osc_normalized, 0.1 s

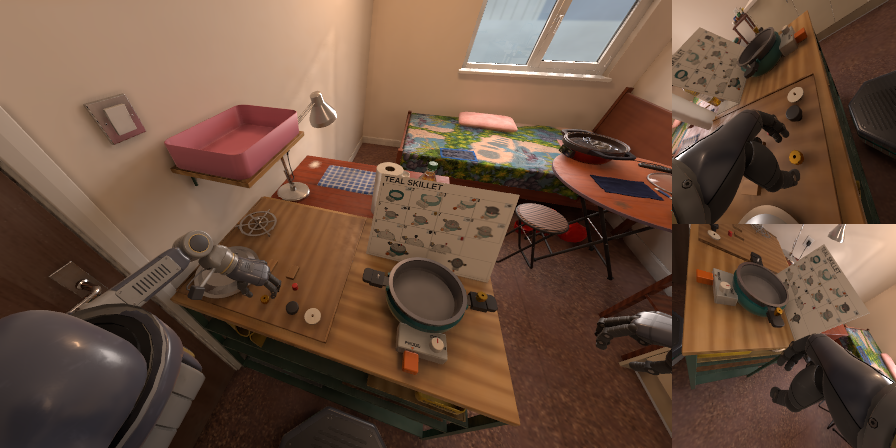R 415 -476 179, 0 0 -100, 65 76 0, 34, tips 15 22 124, 24 71 125, 6 71 125, -10 40 66, -21 39 60. L 366 333 67, 0 0 -100, -36 93 0, 52, tips 15 -13 124, 24 -80 125, 6 -80 125, -10 -40 66, -22 -39 60. Base. Camera 111 24 675, 69 21 -69, 30 -96 0

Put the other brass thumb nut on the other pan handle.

[0.015, 0.025, -0.006, -0.001, 0.001, 0.035, 0.27, 0.000, -0.006, 0.002, 0.000, 0.009, 0.000, 0.000, 0.014, 0.000, 0.000, 0.000, 0.000, 0.000, 0.000, 0.000, 0.006, 0.000, -0.017, 0.000, 0.000, 0.000, -0.05, 0.000, -0.015, 0.000, 0.000, 0.013, 0.000, 0.000, 0.016, 0.000, 0.000, 0.000, 0.000, 0.000, 0.000, 0.000, 0.000, 0.000, 0.000]
